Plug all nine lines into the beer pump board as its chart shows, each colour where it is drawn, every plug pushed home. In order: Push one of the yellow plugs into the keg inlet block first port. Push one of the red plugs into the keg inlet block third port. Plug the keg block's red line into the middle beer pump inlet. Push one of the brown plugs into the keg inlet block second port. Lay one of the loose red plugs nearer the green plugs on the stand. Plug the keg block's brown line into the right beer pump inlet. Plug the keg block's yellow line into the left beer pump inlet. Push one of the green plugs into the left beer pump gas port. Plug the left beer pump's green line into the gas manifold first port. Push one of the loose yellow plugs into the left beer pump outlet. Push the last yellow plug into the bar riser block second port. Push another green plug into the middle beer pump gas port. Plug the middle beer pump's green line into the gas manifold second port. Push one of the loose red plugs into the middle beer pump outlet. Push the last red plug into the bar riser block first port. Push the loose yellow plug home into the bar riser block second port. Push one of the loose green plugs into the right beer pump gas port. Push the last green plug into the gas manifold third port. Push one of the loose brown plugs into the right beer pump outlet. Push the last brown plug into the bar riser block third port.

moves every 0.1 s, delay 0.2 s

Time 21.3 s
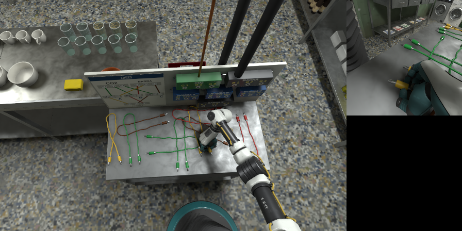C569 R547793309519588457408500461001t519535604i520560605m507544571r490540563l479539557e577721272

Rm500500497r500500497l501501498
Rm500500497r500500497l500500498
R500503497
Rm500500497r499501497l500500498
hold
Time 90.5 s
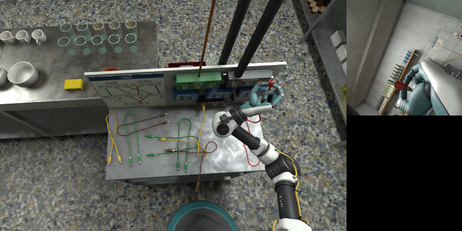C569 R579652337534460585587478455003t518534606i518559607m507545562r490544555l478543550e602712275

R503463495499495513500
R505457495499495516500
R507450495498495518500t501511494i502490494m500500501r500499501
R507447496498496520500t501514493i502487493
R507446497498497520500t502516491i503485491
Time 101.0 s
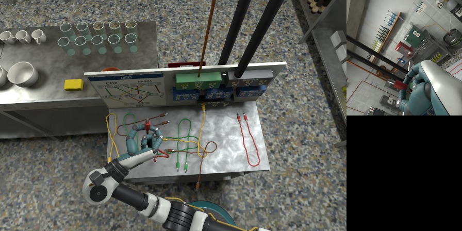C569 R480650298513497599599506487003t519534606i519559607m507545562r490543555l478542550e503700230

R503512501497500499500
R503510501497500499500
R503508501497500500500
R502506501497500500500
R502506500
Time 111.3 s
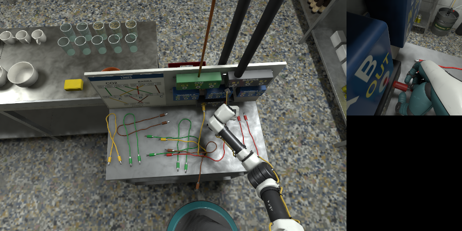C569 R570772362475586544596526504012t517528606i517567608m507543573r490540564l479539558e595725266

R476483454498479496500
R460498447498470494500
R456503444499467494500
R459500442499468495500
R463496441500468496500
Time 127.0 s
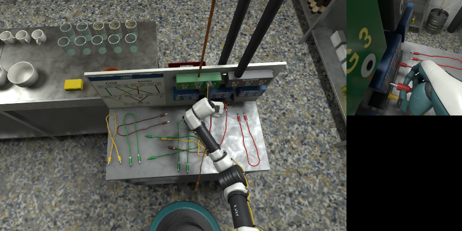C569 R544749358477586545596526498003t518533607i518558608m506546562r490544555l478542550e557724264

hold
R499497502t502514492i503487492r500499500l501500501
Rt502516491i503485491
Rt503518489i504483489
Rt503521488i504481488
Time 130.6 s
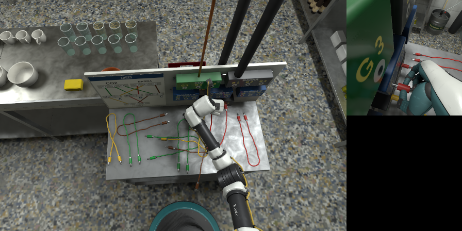C569 R544748361476587544596526500003t517534606i518558608m506546562r490543556l478542551e555722266

R496496511500504500500t504522486i505479485
R496496513500503500500t505523486i505478485
R496496515500502500500t505523486
R497496514
hold
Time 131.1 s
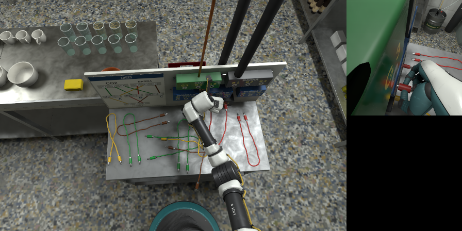C569 R544748364479587544596526495003t515534606i518558608m506546562r490543556l478542551e548718269

R498497503501498500500
R499498498502497500500
R499498496501497500500
R499498496
R498498497500499500500
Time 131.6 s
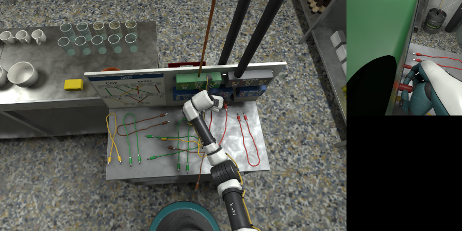C569 R544748364478587544596526496003t515534606i518558608m506546562r490543556l478542551e551720268

R498497498500499500500
hold
hold
Rt503518489i504482489
Rt501506497i501493497
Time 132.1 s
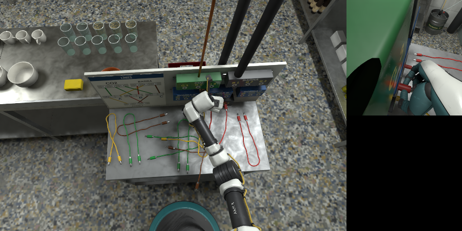C569 R544748364477587544596526498003t516534606i518558608m506546562r490543556l478542551e551720268

Rt500499500i500501500
R498498498t500497500i500503500
Rt500495500i499504500
R499499498t501492500i499507499m500499505r500498504l501498502
Rt501496500i499507498m500499506r500499504l501497504
Ri500504499m500500506r500498507l501499504
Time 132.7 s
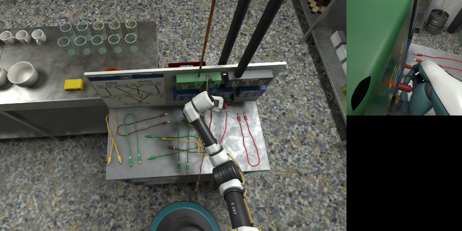C569 R543748364477587544596526498011t516528606i517564609m506545564r490542557l478542551e551720268

R501496497t501501500i500500499m500500506l500499502
R505485491i500498500m500499505r500501503l500500502
R510471484501501501500m500499504r500500502
R515459475503502502500r500500502l501500502
R515455467505501504500
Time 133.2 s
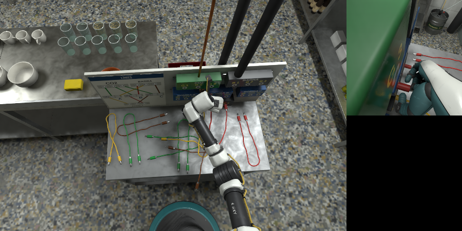C569 R544745362477587544596526498013t517527606i517567607m506544573r490541564l478540556e555720267

R503463459506496505500r500500501l500500502
R488477454507489506500l500500502
R468498458506479507500
R454514467506471507500
R446523477508467507500
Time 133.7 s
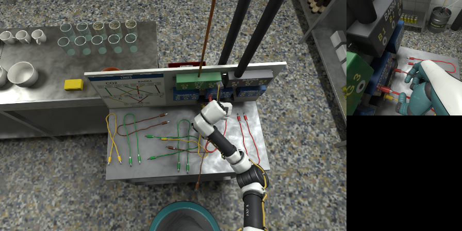C569 R545729346468580551594533507013t517528606i517567607m506544574r490540566l478539559e584716261

R446525485510466505500
R450523488513466503500
R455521489515467501500
R461525485516469497500
R466531480516471492500
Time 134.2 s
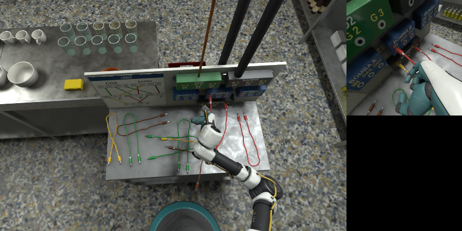C569 R521740336439570537573533559013t517528606i517567607m506544574r490540566l478539559e587726249

R475541471510476485500
R483549464503482480500
R483548459500483479500
R479544459501480480500
R480542467502482485500
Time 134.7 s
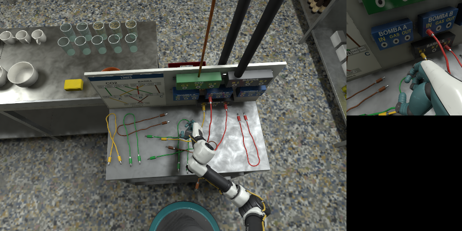C569 R507761321444580520544509589013t517528606i517567607m506544574r490540566l478539559e574742229

R486543478502486490500
R493540488502492495500
R498534493501496498500
R500521496
hold
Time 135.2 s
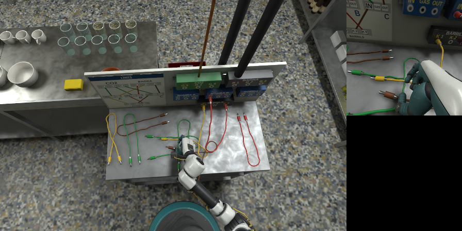C569 R502780310454588512526500597013t517528606i517567607m506544574r490540566l478539559e565748215

R499500499500500500500
hold
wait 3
R499498501
hold
hold
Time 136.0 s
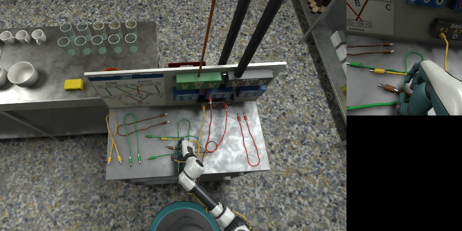C569 R502784310454588512525500597013t517528606i517567607m506544574r490540566l478539559e565748214

hold
R495506500
R490512501500499499500
R486516502500498499500
R486516502501498499500
R487515503
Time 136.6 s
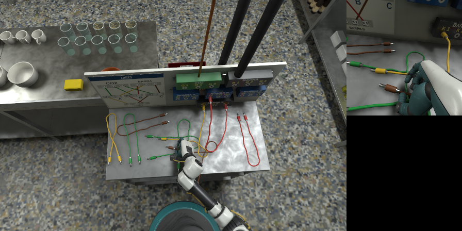C569 R500787310455588511524500597013t517528606i517567607m506544574r490540566l478539559e561749214

R489513502
R492508501
R494507500
Rt501504501i501495501
Ri501495500
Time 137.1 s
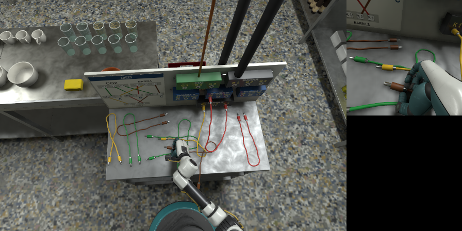C569 R495792312455588512523499597012t517528606i517567607m506544574r490540565l478539559e556749215

Ri500495500
Ri500495500
Rt500502500i501495500
Rt500503500i501495500
Rt499501501
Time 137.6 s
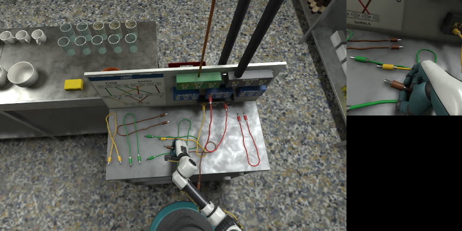C569 R495792312455589511523499597006t518531606i518560608m506544574r490540565l478539559e555749215

Rt500508497i501491495m500500499r500500499l501500500
Rt501518491i503483489m500500497r500500497l501500498
Rt503524486i505479484
Ri504481487m500500497r500500497l501500498
Rm500500497r500500497l501500498
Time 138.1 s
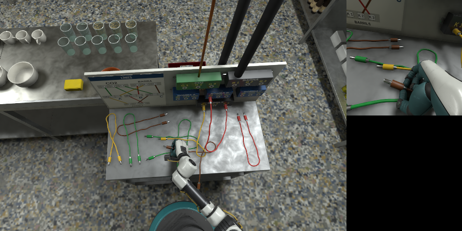C569 R494793312455589511523499597000t518535604i519553605m506544572r490540563l479540557e555749215

Rm500500497l500500498
Rt502521488m500500497r500500497l500500498
Rm500500497l500500498
hold
Rt502521487i504481487m500500497r500501497l500501498
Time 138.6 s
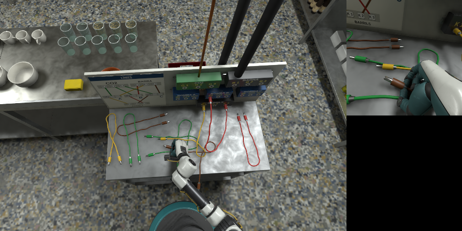C569 R494793312455589511523499597000t519536604i519553606m506545568r490540560l479540554e555749215

hold
hold
Rm500500497r500501499l500501499
hold
Rt502519489i504483488m500500499r500501500
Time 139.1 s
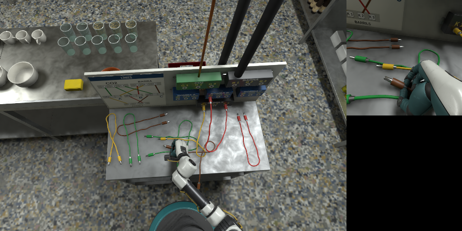C569 R494793312455588511523499597000t519537604i519553606m506545565r490541557l479541552e555749215

Rt500509496i501494495m500498503r500499502l500499501
Rt499496502i499508501m500499508r500498506l501498505
Rt498492501i498513501m500499509r500499505l501498507
Rt498491501i498513501m500500508r500499505l500499506
Rt498489503i499509501m500501506r499500504l500499505
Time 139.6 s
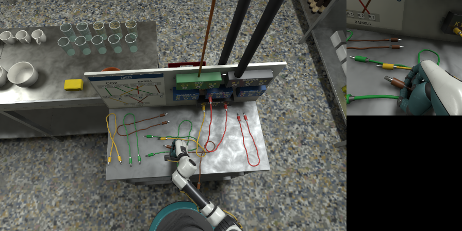C569 R494793312455588511523499597000t519536604i518558607m506543568r491540560l479540555e555749215

Rt499490503i500502500m500501505r499500505l499500504
Rt499491504i500498500r499500505
R503499498499500500500m499501503r500501505
R509489496499500498500m499501502r500501505l500500501
R514481495499500497500
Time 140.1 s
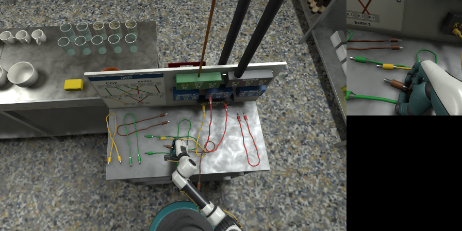C569 R495792312455589512523499597014t518526606i517567608m506543576r490539566l478539561e555749215

R517475495t499499501m500500498l500500499
R514478495t500504499r500500499
Rt500505498r500500498l500500498
Rm500500499r500500498
Rr500500498
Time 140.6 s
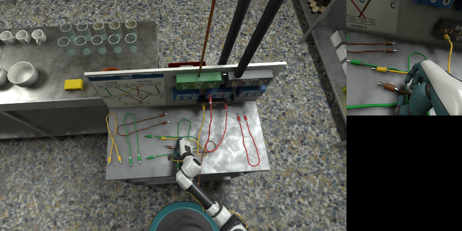C569 R501784310457590510523500597016t517524608i517567608m506544575r490540569l478539561e563748215

Rr500500498l501500500
Rt500501500
hold
hold
R493503502500499500500
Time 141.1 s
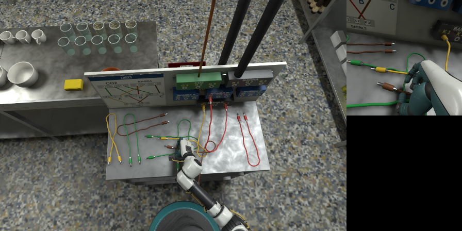C569 R501784310457590510523500597013t517528606i517566608m506544574r490540566l479539560e563748215

R486507504500498500500
R482510506500497500500
R482511505
R484511504500498500500
R488511502
R492508501
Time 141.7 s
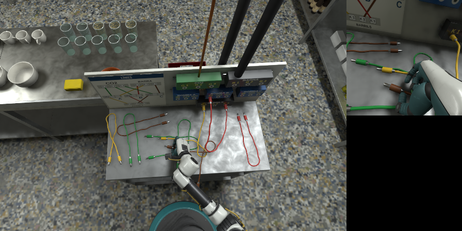C569 R495788312457590509520500598012t517528606i517566608m506544574r490540566l479539560e555749216

R495505500
R497501500
hold
hold
Rt501499500
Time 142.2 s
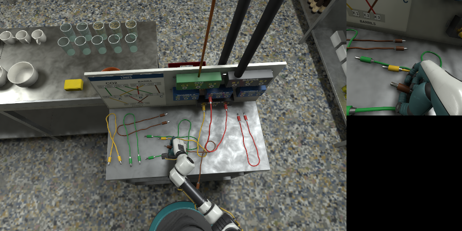C569 R492792313457590508519500598012t517528606i517566608m506544574r490540566l479539560e552749217

hold
hold
hold
R500503499501501502500
R500507498501501504500t500504500i500495500
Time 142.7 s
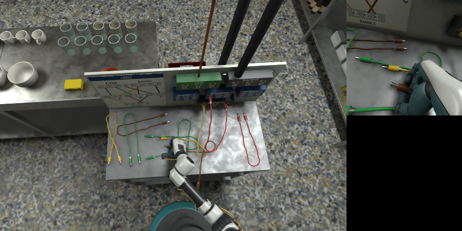C569 R492792313457590508519500598013t517527606i517566608m506544574r490540566l479539560e552749217

R500507498
Rt500505500i501495500
Ri501495500
Ri501495500
Rt499504500i500495500
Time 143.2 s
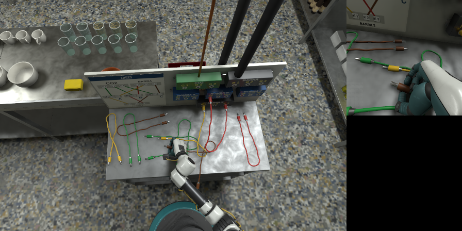C569 R492792313454588510520500598008t518529607i518562608m506544574r490540566l479539560e553749216

Rt499500499i500499499
Rt500510496i502491495m500500499r500500499l500500499
Rt501519490i504483489m500500497r500500497l500500497
Rt502524486i504479485
Rm500500497r500500497l501500497
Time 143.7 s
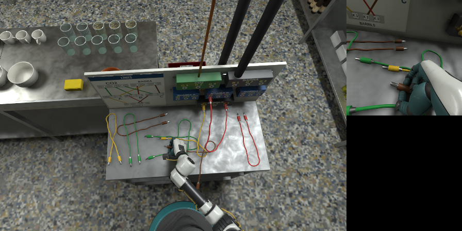C569 R492792313454588510520499598004t519531606i519557607m506544573r490540565l479539559e553749216

Ri505479486m500500497r500500497
Rt502522487m500500497l501501498
Rt502522487i505478485m500500497r500500497l500500498
hold
R499505498t501522486m500500497r500501497l500500498
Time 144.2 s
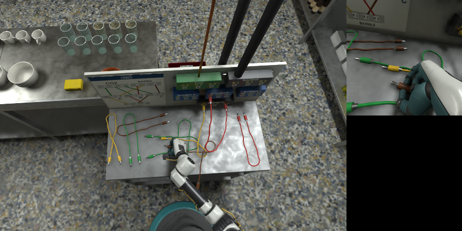C569 R492792313454588510520499598002t519534606i518558608m506544568r490541562l479540555e553749216

hold
Rm500500497r500501497l500501498
hold
hold
Rm500501499r500501497l500501499
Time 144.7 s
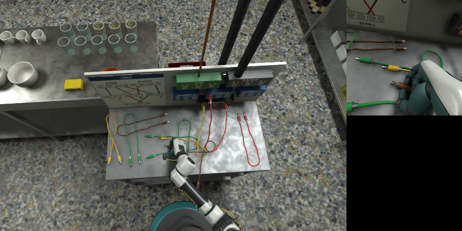C569 R492793313454588510520499598002t519534606i518558608m506544564r490542558l478541552e553749216

hold
R498497498500501501500
R497483499
R491465499501500504500
R484450499502498508500
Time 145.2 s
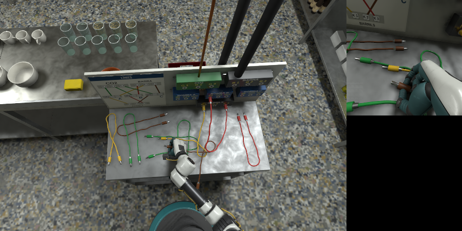C569 R491791313453588510520500598002t519534606i518558608m506545563r490543556l478542551e553749216

R476444496503497511500
R470441495504497514500
R467439495503497516500
R468439496502496516500
R469438497501494515500
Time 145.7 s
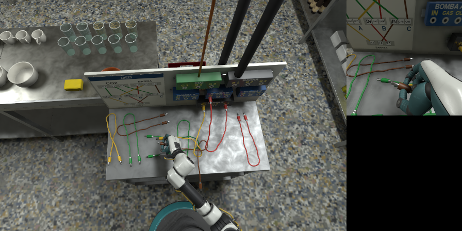C569 R478761311435575512516499599002t519534606i518558608m506545563r490543556l478542551e550749217

R470438497501493514500
R470437497501492514500
R470437496501492513500
R470438496500492512500
R469437496498492510500
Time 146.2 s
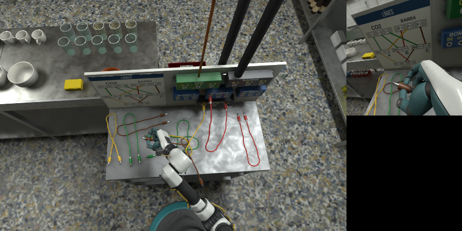C569 R464734310420560505506500600002t519534606i518558608m506545563r490543556l478542551e540747224

R470438495498492509500
R472441495498492508500
R476445494499492507500
R480450494500493506500
R484456493501495505500
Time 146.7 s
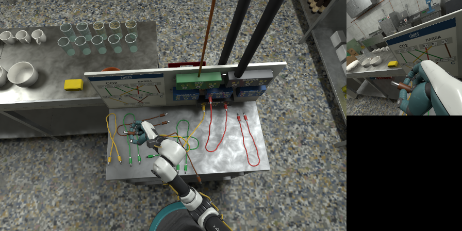C569 R450705308412547492493503600002t519534606i518558608m506545563r490543556l478542551e524740237

R487463493501496504500
R491473494501496503500
R496485496
hold
hold
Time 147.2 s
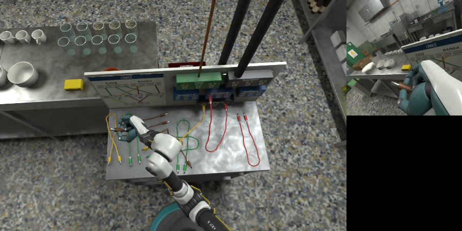C569 R444690305410541486485501599002t519534606i518558608m506545563r490543556l478542551e516733242

R500499498
hold
hold
R500499497
hold
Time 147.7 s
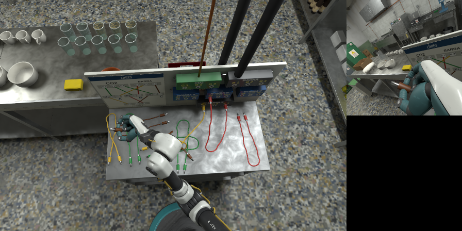C569 R445690305410541486485501599002t519534606i518558608m506545563r490543556l478542551e516733242

R500498497
hold
hold
hold
R494486499500500502500
R487472500500501505500
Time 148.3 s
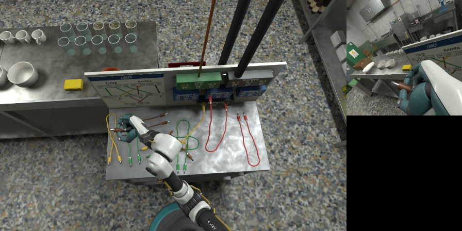C569 R445690305410541486485501599002t519534606i518558608m506545563r490543556l478542551e516734242

R480457500501501507500
R477450500501501508500
R475441500501500509500
R475438501501500508500
R475436502501500507500
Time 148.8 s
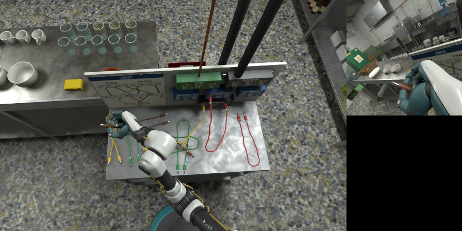C569 R437674306406533487486499599002t519534606i518558608m506545563r490543556l478542551e503723245

R476436502501500506500
R477438501501499506500
R480441500500499505500
R483448501499500503500
R485453501498501502500
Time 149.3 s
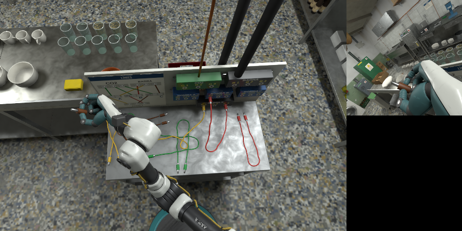C569 R425644307403522486485496599002t519534606i518558608m506545563r490543556l478542551e490702251

R487461500497501502500
R490468500497500502500
R494480499498500501500
R498490499
hold
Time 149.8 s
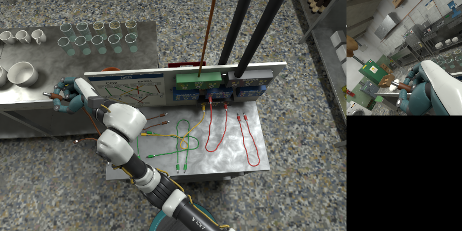C569 R418624309403518485485500599002t519534606i518558608m506545563r490543556l478542551e485686254

hold
hold
hold
hold
hold
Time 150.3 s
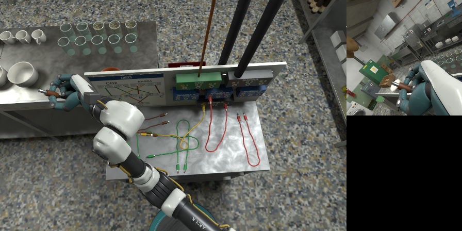C569 R418623309403518486485500599002t519534606i518558608m506545563r490543556l478542551e485686254

hold
hold
hold
hold
hold
